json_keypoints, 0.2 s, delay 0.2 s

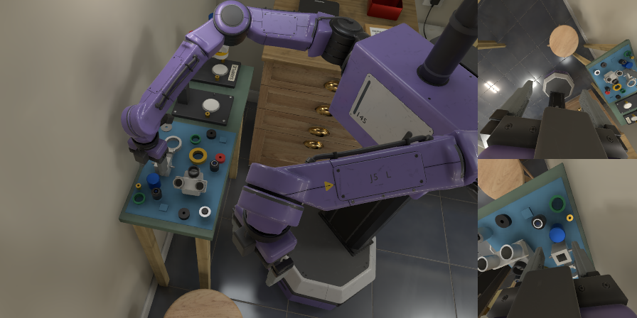R 606 -332 97, -1 0 -100, 56 -83 -1, 55. L 576 113 405, 0 0 -100, 0 -100 0, 94. Camera 749 259 1012, -34 -44 -83, -84 53 6
{"right": {"points": [607.5, -332.3, 217.0, 584.6, -300.8, 97.4, 627.1, -363.2, 96.6]}, "left": {"points": [576.1, 113.2, 524.9, 576.2, 56.3, 404.9, 576.2, 170.3, 405.0]}}

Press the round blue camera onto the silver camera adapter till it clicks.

{"right": {"points": [617.1, -324.6, 194.6, 593.8, -294.8, 74.7, 639.2, -355.0, 74.6]}, "left": {"points": [575.9, 113.0, 524.9, 575.9, 56.1, 404.9, 575.8, 170.1, 404.9]}}
